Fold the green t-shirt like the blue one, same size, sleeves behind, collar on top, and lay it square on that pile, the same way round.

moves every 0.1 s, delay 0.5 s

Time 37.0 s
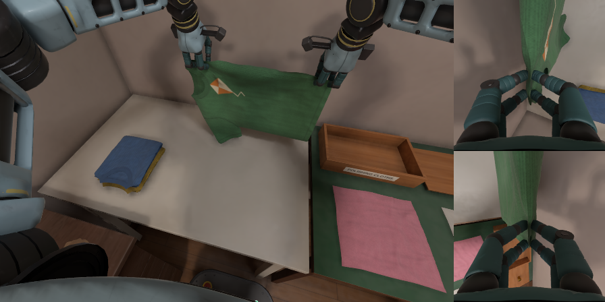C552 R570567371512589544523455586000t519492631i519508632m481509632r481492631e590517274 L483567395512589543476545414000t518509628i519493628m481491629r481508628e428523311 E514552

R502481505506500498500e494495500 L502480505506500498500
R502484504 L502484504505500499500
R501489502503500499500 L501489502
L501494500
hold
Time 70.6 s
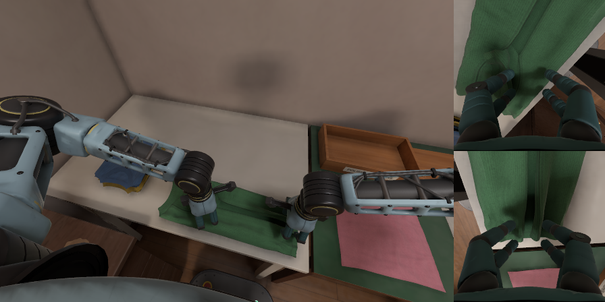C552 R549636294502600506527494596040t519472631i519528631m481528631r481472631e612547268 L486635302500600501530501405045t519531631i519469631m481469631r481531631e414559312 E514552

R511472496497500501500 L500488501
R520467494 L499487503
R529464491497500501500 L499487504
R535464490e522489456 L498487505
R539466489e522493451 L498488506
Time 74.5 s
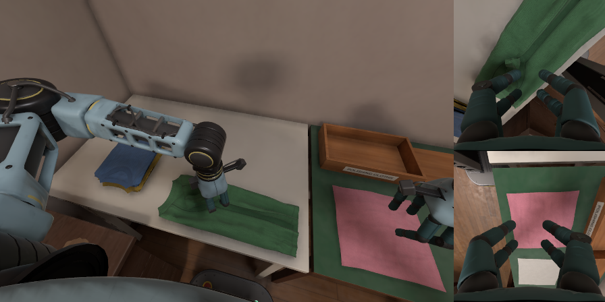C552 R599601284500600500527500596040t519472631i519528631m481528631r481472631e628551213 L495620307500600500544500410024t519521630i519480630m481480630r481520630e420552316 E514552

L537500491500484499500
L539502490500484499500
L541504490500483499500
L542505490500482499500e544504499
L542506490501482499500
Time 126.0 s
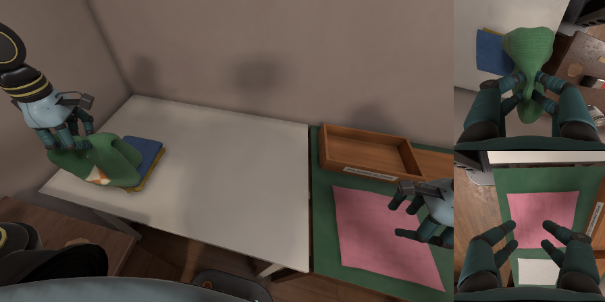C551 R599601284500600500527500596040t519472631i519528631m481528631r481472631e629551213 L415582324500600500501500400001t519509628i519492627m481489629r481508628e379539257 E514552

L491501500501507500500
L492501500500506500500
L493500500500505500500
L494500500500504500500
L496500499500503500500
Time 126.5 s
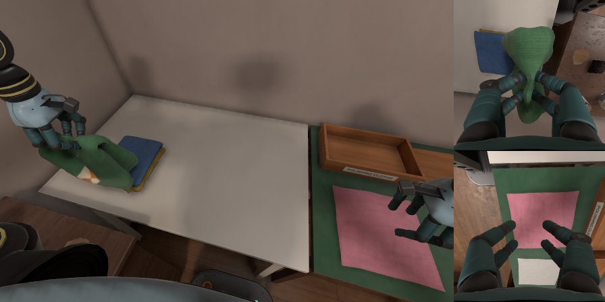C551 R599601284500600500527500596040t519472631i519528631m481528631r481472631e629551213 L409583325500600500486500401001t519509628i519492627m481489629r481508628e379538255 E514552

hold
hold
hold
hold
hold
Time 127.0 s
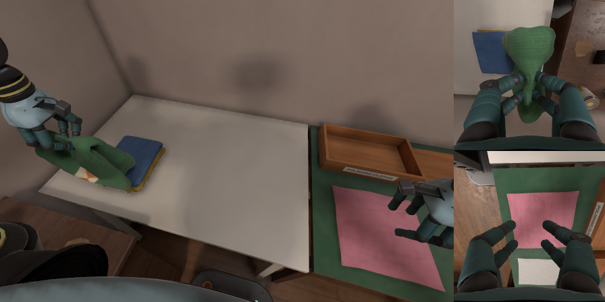C551 R599601284500600500527500596040t519472631i519528631m481528631r481472631e629551213 L406584325500600500479500402001t519509628i519492627m481489629r481508628e379538254 E514552

hold
L501499499
hold
hold
hold
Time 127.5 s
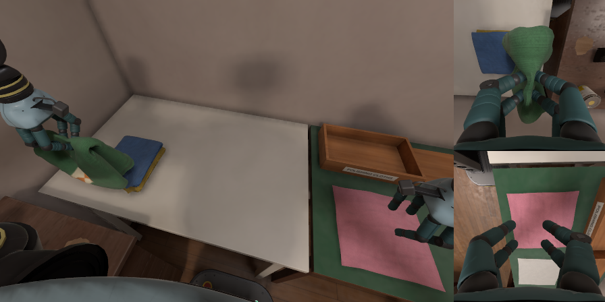C551 R599601284500600500527500596040t519472631i519528631m481528631r481472631e629551213 L405584325500600500478500402001t519509628i519492627m481489629r481508628e379538254 E514552

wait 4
L500501497498500500500
L499503495496500500500
L498505492494500501500
L498507491493501502500
L498507491492501502500
L499508492492500502500
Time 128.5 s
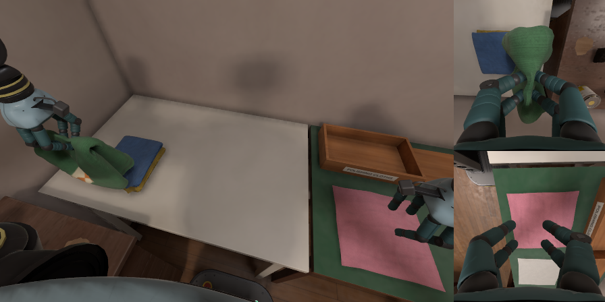C551 R599601284500600500527500596040t519472631i519528631m481528631r481472631e629551213 L406584325500600500478500402001t519509628i519492627m481489629r481508628e379538254 E514552

L499508494492500502500
L500509495492500502500
L500509496492500502500
L500510497491500502500
L500511498491500502500i500528481
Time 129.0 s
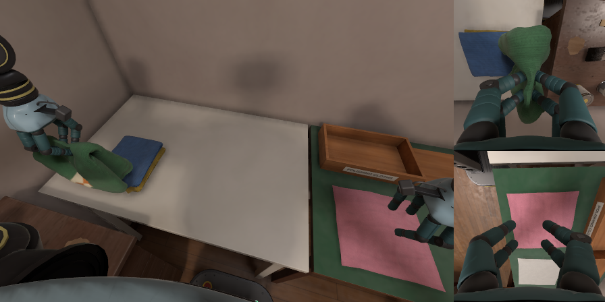C551 R599601284500600500527500596040t519472631i519528631m481528631r481472631e629551213 L405586322498599490478490403001t519509628i519492627m481489629r481508628e379538256 E514552

L500512499492500502500
L500512499493500502500
L500512500494500501500
L501511503495500501500
L502510506495501501500
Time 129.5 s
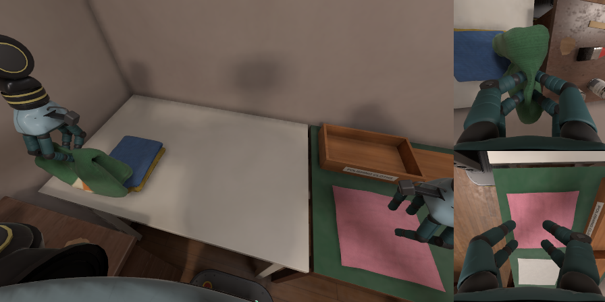C551 R599601284500600501527500596040t519472631i519528631m481528631r481472631e629551213 L405591321495597478479478405001t519509628i519492627m481489629r481508628e379541262 E514552

L503510510496501501500
L503510513497500501500t500480489
L503510515
L504510515
L504509515
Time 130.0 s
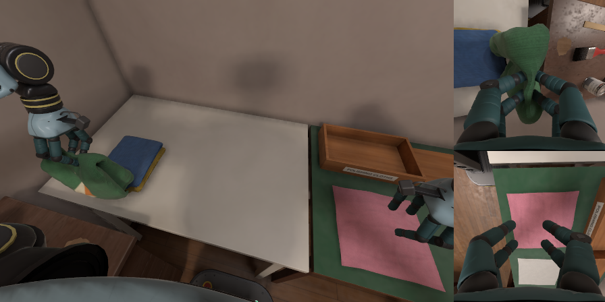C551 R599601284500600501527500596040t519472631i519528631m481528631r481472631e629551213 L405596322493595470479469407001t519509628i519493627m481489629r481508628e380544267 E514552

L504509515
L504509516
L504509517
L504509517
L504510516
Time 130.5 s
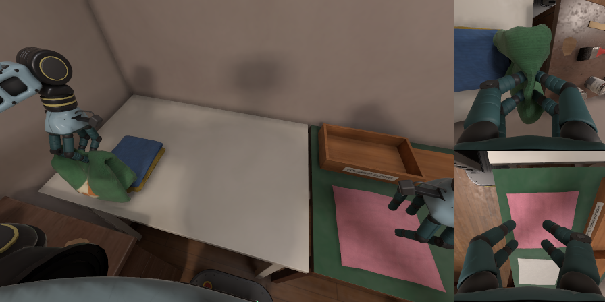C551 R599601284500600500527500596040t519472631i519528631m481528631r481472631e629551213 L406600327493594467480466408001t519509628i519493627m481489629r481508628e381551275 E514552

L504510515
L504510514
L504510514
L503510513
L503510513
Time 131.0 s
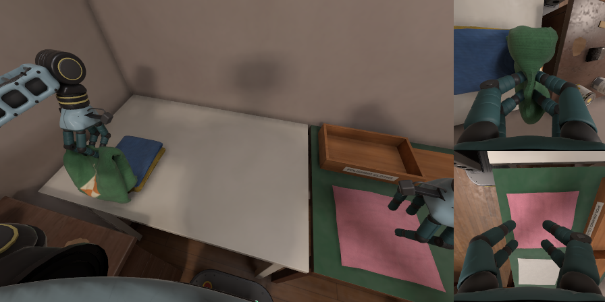C552 R599601284500600500527500596040t519472631i519528631m481528631r481472631e629551213 L408604335493594467480466408001t519509628i519493627m481489629r481508628e384556281 E514552

L503508511
L502506508
hold
hold
hold
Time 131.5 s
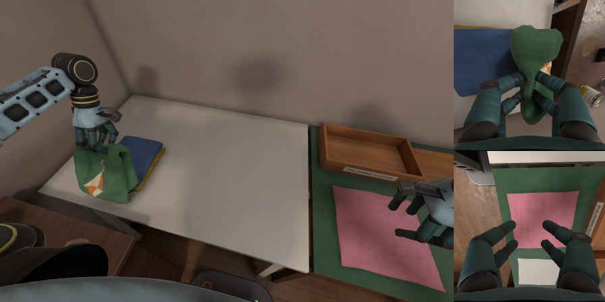C552 R599601284500600500527500596040t519472631i519528631m481528631r481472631e629551213 L409608341493594467480466408001t519509628i519493627m481489629r481508628e388561287 E514552

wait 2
L501500502
L502500505500501500500
L503502508
L503503510
L503504512
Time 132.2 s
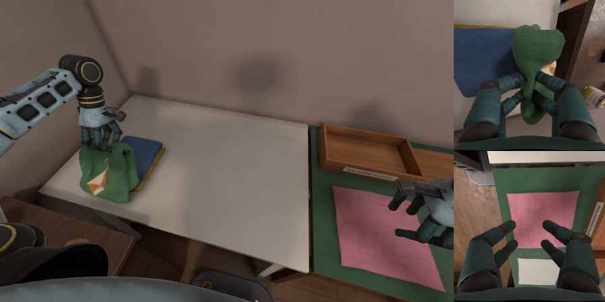C551 R599601284500600500527500596040t519472631i519528631m481528631r481472631e629551213 L409610343493594467479466408001t519509628i519493627m481489629r481508628e389562289 E514552

L503504513501500500500
L503505514
L504505513502500500500
L503506513
L503506513
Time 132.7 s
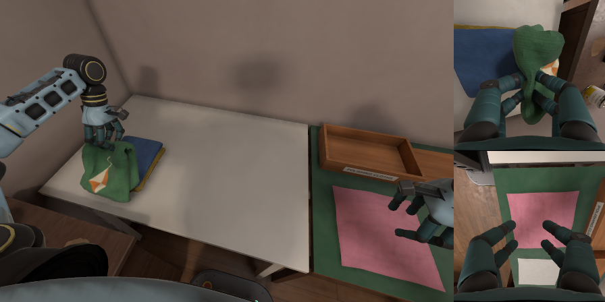C552 R599601284500600500527500596040t519472631i519528631m481528631r481472631e629551213 L410611346492594467479466408001t519509628i519493627m481489629r481508628e391564292 E514552

L503507513
L503507512501500500500
L503506510
L502505508502500500500
hold
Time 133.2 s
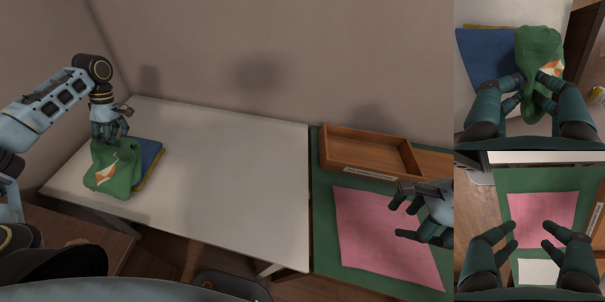C552 R599601284500600501527500596040t519472631i519528631m481528631r481472631e629551213 L412613352493595468479467408001t519509628i519493627m481489629r481508628e395566296 E514552

L500502502
hold
L500500499
hold
hold
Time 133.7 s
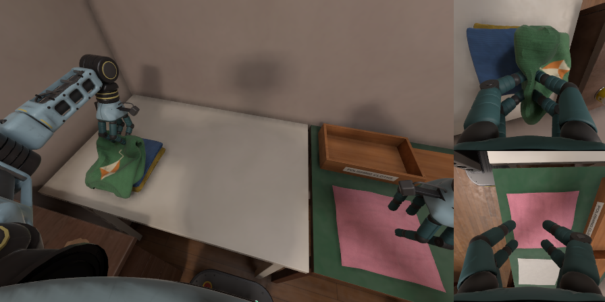C552 R599601284500600500527500596040t519472631i519528631m481528631r481472631e629551213 L413616357493595469479469407001t519509628i519493627m481489629r481508628e399568299 E514552

hold
L501501503500500499500
L502503506
L502505510
L503507511
L503507511501500500500
L503508512
L503509512
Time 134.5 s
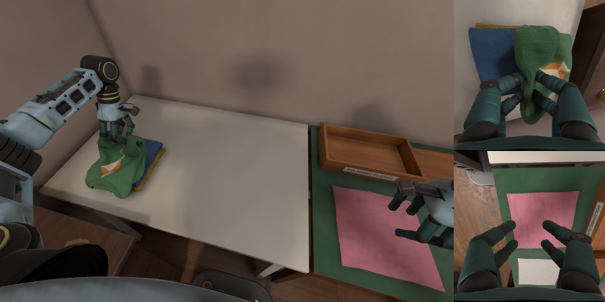C552 R599601284500600501527500596040t519472631i519528631m481528631r481472631e629551213 L413616357493595470479469407001t519509628i519493627m481489629r481508628e399568300 E514552

L503510512502500500500
L503511511
L502511510
L502512510502501500500
L502511509
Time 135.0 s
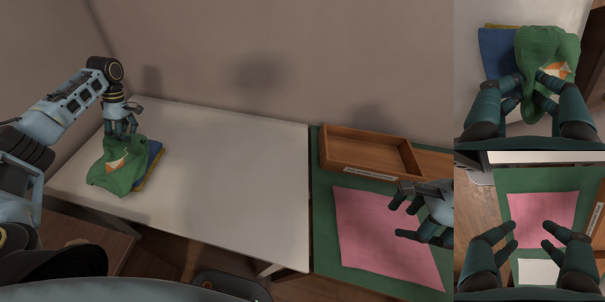C552 R599601284500600500527500596040t519472631i519528631m481528631r481472631e629551213 L414619362494595470479469407001t519509628i519493627m481489629r481508628e404569304 E514552

L503511508
L502510506501500500500
L502509505501500499500
L501508504502500499500
L501507504
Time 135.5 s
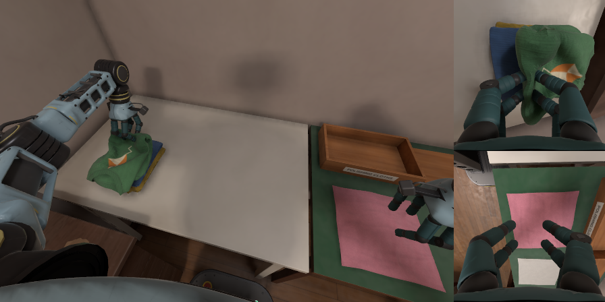C552 R599601284500600501527500596040t519472631i519528631m481528631r481472631e629551213 L415624367494596472479471407001t519509628i519493627m481489629r481508628e409570307 E514552

L500506503
L500505502501500500500
L500504501
L501502500501500500500
hold
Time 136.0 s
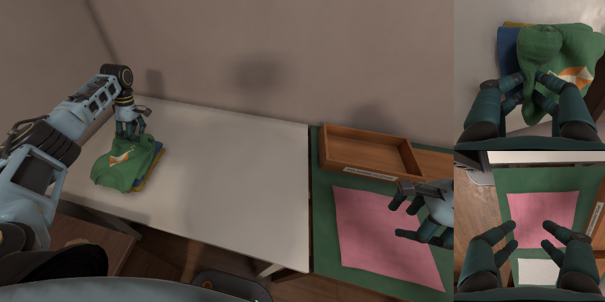C552 R599601284500600500527500596040t519472631i519528631m481528631r481472631e629551213 L415628370495596473478473406001t519509628i519492627m481489629r481508628e412571308 E514552

L500500499
hold
hold
hold
hold
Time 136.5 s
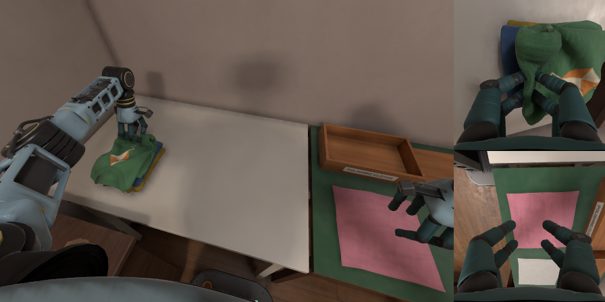C552 R599601284500600500527500596040t519472631i519528631m481528631r481472631e629551213 L416630371495596474478474406001t519509628i519492627m481489629r481508628e413572309 E514552

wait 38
L500500500501500500500
L501500502502500500500
L501500504503500500500
L501500505503500500500
L500500505503500500500
L500501505503500499500
L500501506504500499500
L501501506
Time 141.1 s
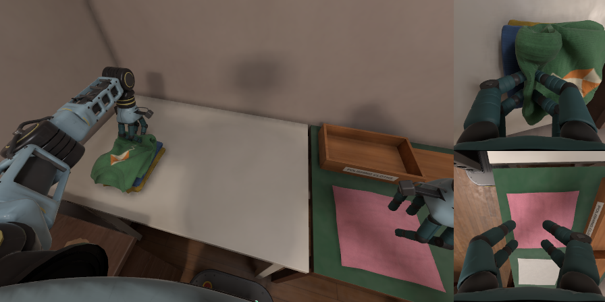C552 R599601284500600500527500596040t519472631i519528631m481528631r481472631e629551213 L416631372495597475478475406001t519509628i519492627m481489629r481508628e413572309 E514552

L501501506503500499500
L501500505
L500500504502500500500
L500500503502500500500
hold
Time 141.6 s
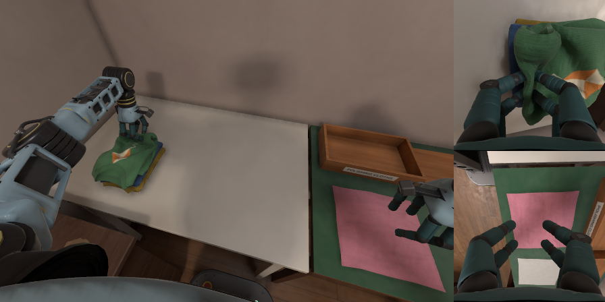C552 R599601284500600500527500596040t519472631i519528631m481528631r481472631e629551213 L416631374495598480478479405001t519509628i519492627m481489629r481508628e413572309 E514552

hold
hold
hold
L500500501503500499500t499483491i500526484m500530481r500472482
L500500504505500498500t499485492i500523486m500528483r500474484
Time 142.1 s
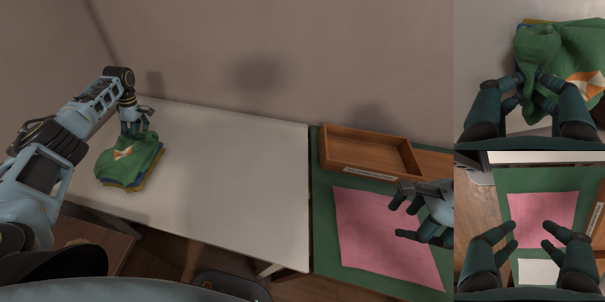C552 R599601284500600500527500596040t519472631i519528631m481528631r481472631e629551213 L416632376496598482478482404001t519509628i519492627m481489629r481508628e415572310 E514552

L500500505506500498500t499490495i500517491m500521489r500481490
L501500505505500499500t500502501i500501500m500504498r500498499
L501500503504500499500t500510503i500489503m500492501r500510502
L501500503504500499500t500512503i500486503m500489502r500514503
L501500503504500499500t500513502i500483502m500487501r500516502e496497499
L501500503504500499500t500507501i500491501m500492501r500511501
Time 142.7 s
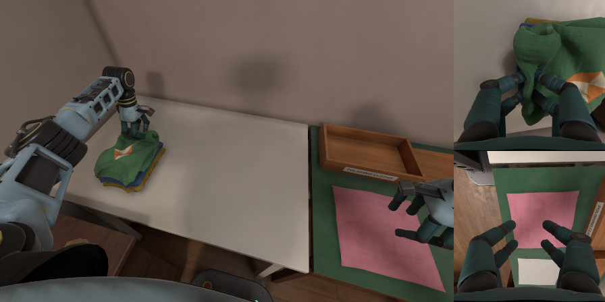C552 R599601284500600500527500596040t519472631i519528631m481528631r481472631e628551213 L416632378497599486478485403001t519509628i519492628m481489629r481508628e413572309 E514552

L501499503t500505500i500494500m500494500
L501499502503500499500t500505500i500495500m500494500r500505500
L501499503503500499500
L501499503504500499500t500506500i500494500m500495500r500505500
L500499503504500499500m500496500r500504500
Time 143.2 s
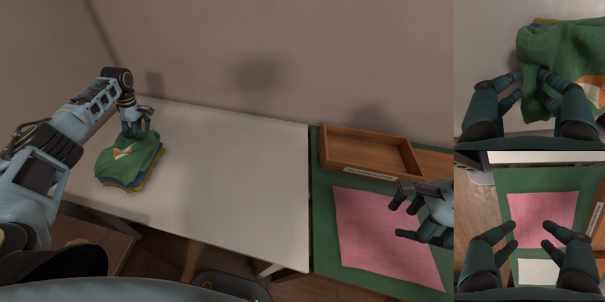C552 R599601284500600500527500596040t519472631i519528631m481528631r481472631e629551213 L417632380498600491478491403029t519523631i519478631m481478631r481522631e412572308 E514552

L500499502504500499500t500505500i500494500m500495500r500505500
L500499503t500505500i500495500m500495500r500505500
L501499503503500499500t500505500i500494500m500494500r500506500
L501499503503500499500t500505500i500495500m500495500r500505500
L501499503504500499500
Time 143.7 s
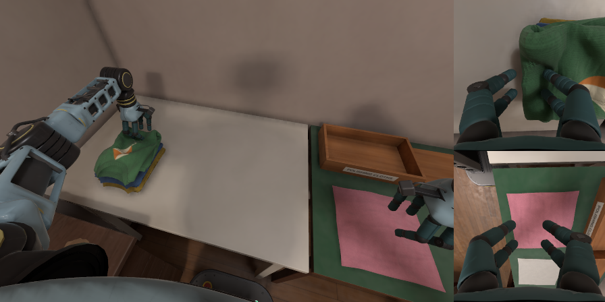C552 R599601284500600500527500596040t519472631i519528631m481528631r481472631e629551213 L417632381499600496478496402043t519530631i519471631m481470631r481530631e410572307 E514552

hold
hold
hold
hold
L500498499500500501500
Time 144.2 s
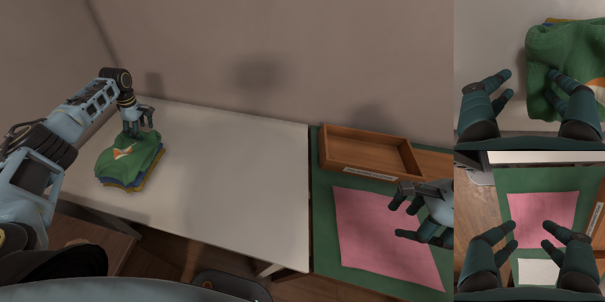C552 R599601284500600500527500596040t519472631i519528631m481528631r481472631e629551213 L417632383501600500478500402057t519537631i519463631m481463631r481536631e410572307 E514552

L500495499
L500492499
L500490499
L500488499501500500500
L500485499
L500482499
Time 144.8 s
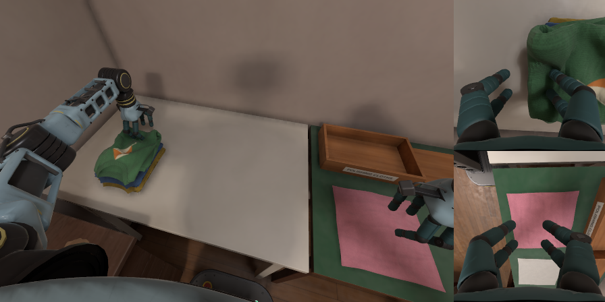C552 R599601284500600500527500596040t519472631i519528631m481528631r481472631e629551213 L418632384501600502478502402059t519538631i519462631m481462631r481537631e409572306 E514552

L500479499
L499475497
L499471493
L497466487
L495462481
